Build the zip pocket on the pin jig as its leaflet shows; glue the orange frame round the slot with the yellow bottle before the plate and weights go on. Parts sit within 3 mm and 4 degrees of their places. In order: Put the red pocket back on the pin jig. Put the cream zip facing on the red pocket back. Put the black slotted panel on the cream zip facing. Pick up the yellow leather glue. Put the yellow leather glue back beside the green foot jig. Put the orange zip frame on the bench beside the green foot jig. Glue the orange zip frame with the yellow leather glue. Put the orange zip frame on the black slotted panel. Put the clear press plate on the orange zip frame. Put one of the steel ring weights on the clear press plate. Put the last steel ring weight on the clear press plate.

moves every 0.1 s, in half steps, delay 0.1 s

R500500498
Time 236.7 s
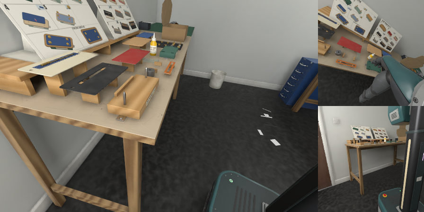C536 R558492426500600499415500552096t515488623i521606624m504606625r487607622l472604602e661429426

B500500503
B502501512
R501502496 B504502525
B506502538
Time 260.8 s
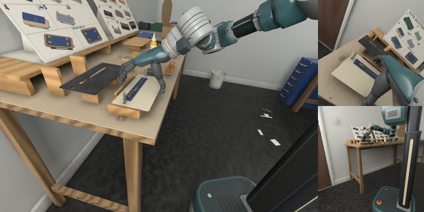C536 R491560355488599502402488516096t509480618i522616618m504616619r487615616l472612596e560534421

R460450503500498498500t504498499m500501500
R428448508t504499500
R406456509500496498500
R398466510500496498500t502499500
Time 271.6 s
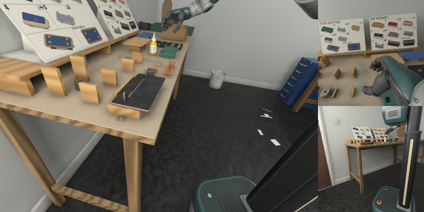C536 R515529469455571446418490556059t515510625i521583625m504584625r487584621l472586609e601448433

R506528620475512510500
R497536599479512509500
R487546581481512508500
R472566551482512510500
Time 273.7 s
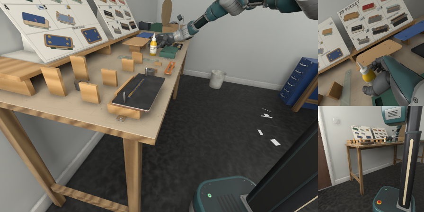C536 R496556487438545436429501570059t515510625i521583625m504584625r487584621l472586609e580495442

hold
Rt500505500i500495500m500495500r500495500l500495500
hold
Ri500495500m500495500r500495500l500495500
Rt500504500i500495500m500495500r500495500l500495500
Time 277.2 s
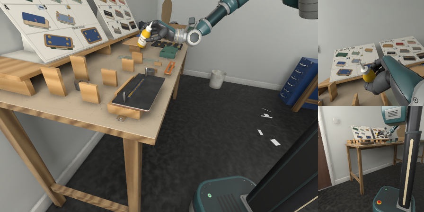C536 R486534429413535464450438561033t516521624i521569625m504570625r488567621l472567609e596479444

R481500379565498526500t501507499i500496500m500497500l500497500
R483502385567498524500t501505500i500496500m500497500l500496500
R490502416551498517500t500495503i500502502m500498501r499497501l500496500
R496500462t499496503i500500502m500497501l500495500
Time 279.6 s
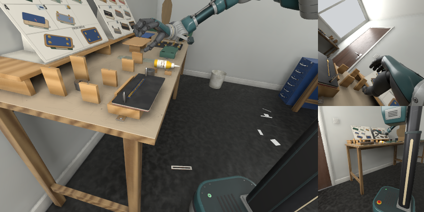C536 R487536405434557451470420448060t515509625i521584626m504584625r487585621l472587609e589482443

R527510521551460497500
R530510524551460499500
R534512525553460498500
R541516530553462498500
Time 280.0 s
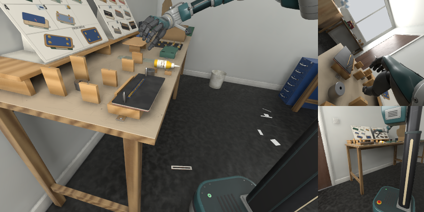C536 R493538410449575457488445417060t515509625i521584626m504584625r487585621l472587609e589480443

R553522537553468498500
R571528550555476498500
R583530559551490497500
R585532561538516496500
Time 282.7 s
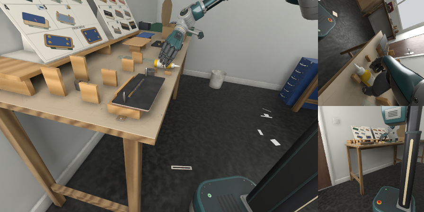C536 R514563432460591505486500401060t515509625i521584626m504584625r487585621l472587609e598470442

R494518499
hold
hold
hold
Rt500505500i500496500m500495500r500495500l500496500
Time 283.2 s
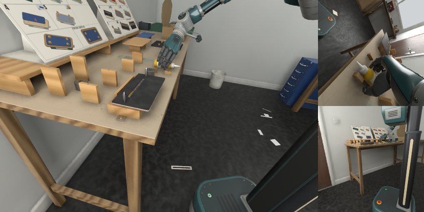C536 R513566432460591506486500401060t515509625i521584626m504584625r487585621l472587609e596473442

hold
R502500498t500505500i500495500m500495500r500495500l500496500
Rt500504500i500495500m500495500r500495500l500496500
Rt500504500i500495500m500495500r500495500l500496500
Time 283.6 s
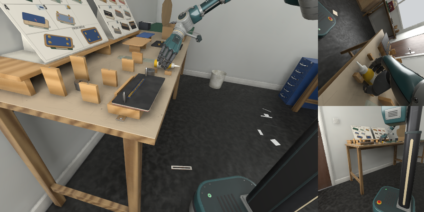C536 R513566432460591506486500401050t515514625i521580626m504579625r487580621l472582609e596473442

Rt500504500i500495500m500495500r500495500l500496500
Rt500504500i500494500m500495500r500495500l500496500
Rt500504500i500494500m500495500r500495500l500496500
Rt500504500i500494500m500495500r500495500l500496500
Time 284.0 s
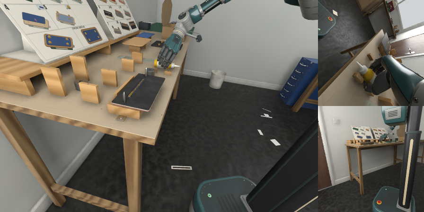C536 R513566432460591506486500401039t515518625i521573626m504573625r487573621l472577609e596472442

Rt500505500i500499500m500501500r500495500l500496500
Rt500503499i500497499m500499499r500495500l500493500
Rt500508498i500494498m500498499l500493500
Rt501513497i500491498m500495499r500498500
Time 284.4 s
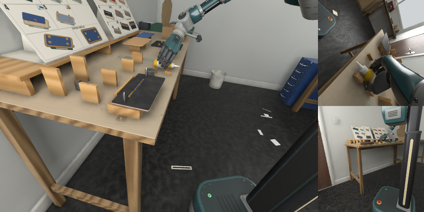C536 R513566432460591505486500401036t515520625i521571626m504572625r487568622l472571609e596472442

Rt501514497i500491498
Rt501514497m500496499r501498499
Rm500496499
hold
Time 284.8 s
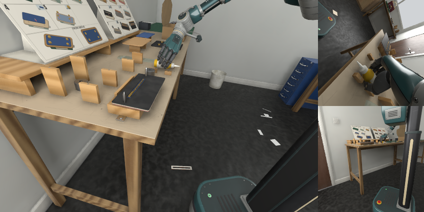C536 R513566432460591505486500401034t516522624i521571625m504571625r488568621l472567609e596473442

Ri500491498
hold
R500490498
R500474500
R499454504
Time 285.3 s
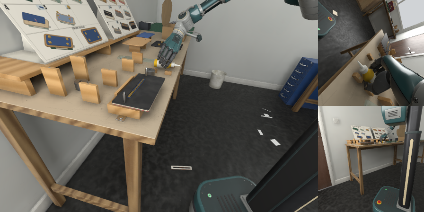C536 R513564432460591506486500401034t516522624i522570625m504571625r488567621l472567609e596472442

R497436515498502498500
R493438524491508496500
R490456529482518494500
R490474527475524491500
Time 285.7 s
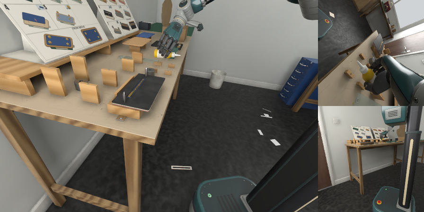C536 R512553436462592503482496402034t516522624i522570625m504571625r488567621l472567609e599468441

R490480527473528490500t499513497i499491498r500499500
R492484528473528490500
R492486530474526492500
R490486531474526492500
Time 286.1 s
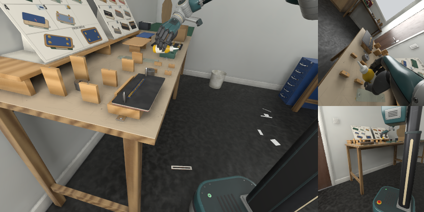C536 R510548441468594492463479409034t515521624i521570625m504571625r488568621l472567609e597470442

R490488531474528492500
R490490531474528492500
R490490531474526492500
R490492531473526490500
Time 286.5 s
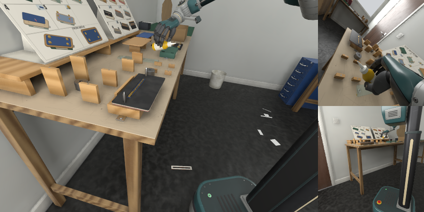C536 R508546448471593479445466424034t515521624i521570625m504571625r488568621l472567609e595473442

R491492533473528490500
R490494531474528492500
R491494533474526492500
R491496533474526492500
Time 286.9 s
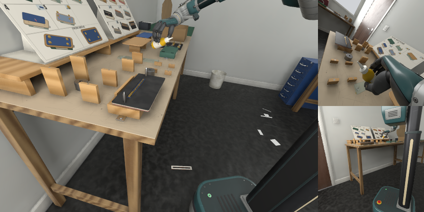C536 R506544454472590466430457444034t515521624i521570625m504571625r488568621l472567609e592476443

R491498533475526489500
R492498530475528489500
R492498530474528492500
R493498532474526492500
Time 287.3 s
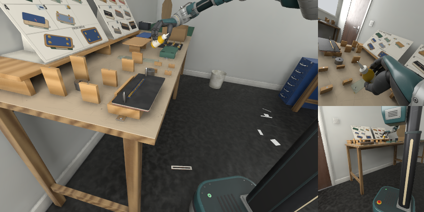C536 R504543461470584455418454468034t515521624i521570625m504571625r488568621l472567609e589480443

R491500533474526492500
R491502533473528490500
R490502531474528492500
R492504530475526491500
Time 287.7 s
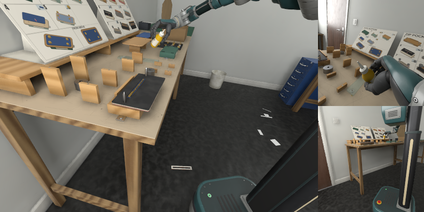C536 R501543468466576445411455493034t515521624i521570625m504571625r488568621l472567609e586484443

R492506530475526489500
R493506532473526490500t501513498m501495499r500498499
R492508530474528492500
R492510530474528492500
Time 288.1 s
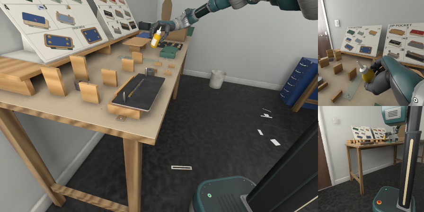C536 R499543475460567438409463518034t515521624i521570625m504571625r488567621l472567609e583488443

R494512530474528492500
R494516528473526490500
R493518526473526490500
R495520524475528491500
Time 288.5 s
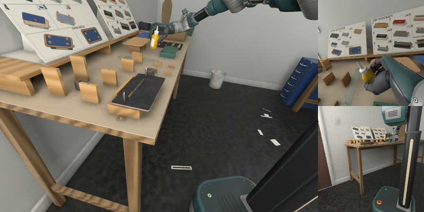C536 R497546481452557434413475542034t515521624i521570625m504570625r488567621l472567609e581492442

R497524521475528491500
R498526517474526492500
R498530511474526492500t502514498i500492499m500496499r500499500
R501528504477522491500
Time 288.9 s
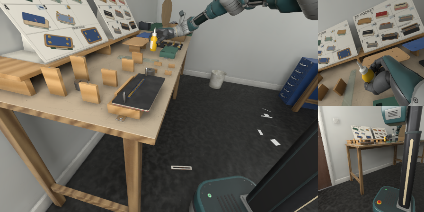C536 R496550486442548434421490561034t515521624i521570625m504570625r488567621l472567609e580494442

R502520502484516493500
R502514500491510496500
hold
hold
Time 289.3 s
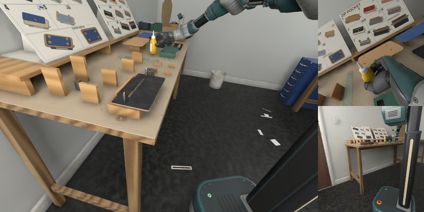C536 R496554487437543435428501570034t516521625i521570626m504571625r488567621l472567609e580494442

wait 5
R502498498
hold
hold
hold
R504506499502500500500
R504512499504500501500
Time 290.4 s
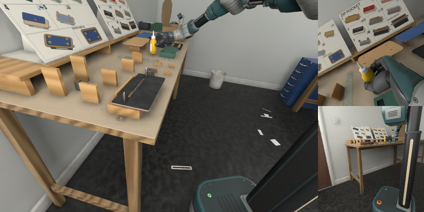C536 R496554487437544435428500570034t516521625i521570626m504571625r488567621l472567609e581494442

R503514497
R502510498
R502506498
hold
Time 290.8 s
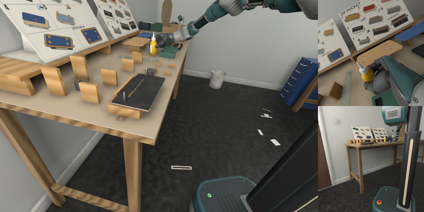C536 R496556487437544436428499570034t516521625i521570626m504571625r488567621l472567609e580495442

hold
Rt500511498i500494499m500497499
R502498500t500504500i500498500m500499500r500499500
R502498502t500499500i500501500m500501500r500501500l500501500
Rt500499500i500501500m500501500r500502500l500502500
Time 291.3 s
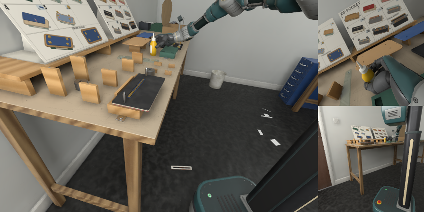C536 R496557487437544436428499570035t516521625i521571626m504571626r488567621l472567609e580496442

R504498499t500499500i500502500m500502500r500503500l500503500
Rt500498500i500502500m500503500r500503500l500503500
R504498499t500495500i500507500m500505500r500507500l500507500
R504498501t500493499i500508499m500507499r500510500l500513500
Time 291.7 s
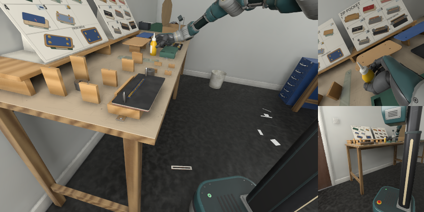C536 R496556487437544436428499570039t515519625i521573626m504573626r488570621l472570609e580495442

R512494508t500496499r500509500
R520488516t500498500m500503500
R523484521
R523484520
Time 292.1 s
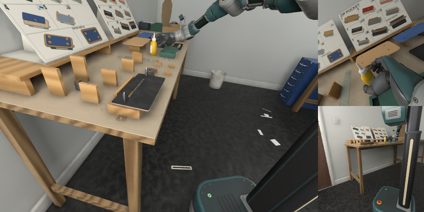C536 R498555489437544436428499570052t515513624i521580625m504580625r488580621l472582610e580496442

R515490511
hold
hold
hold
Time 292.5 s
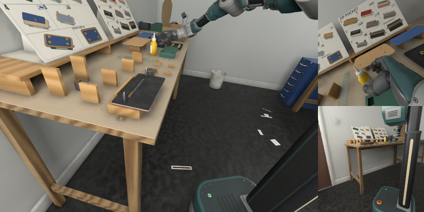C536 R501553492437544436428499570052t515513625i521581625m504580625r488581621l472583610e580496442

hold
R502500498
Rt500498500i499503501m500495498r500499500
Rt499490501i497512502m500479488r500487496l501495500
Rt500481500i496516501m501467469r501469480l504474493
Rt500479498i495520497m502471460r502462456l506459474
Rt501485497m502484467r502475452l505464455
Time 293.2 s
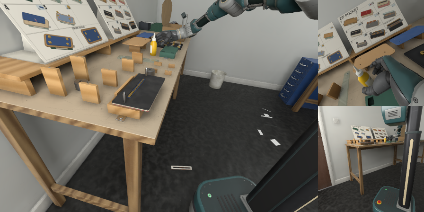C536 R501553492437544436428499570057t515503626i519593627m504559612r488565615l474574609e580496442

Rt500492498l502484462
Rm500498493l501498477
Rm500500495r500500496l501500495
Rm500501496l501500498
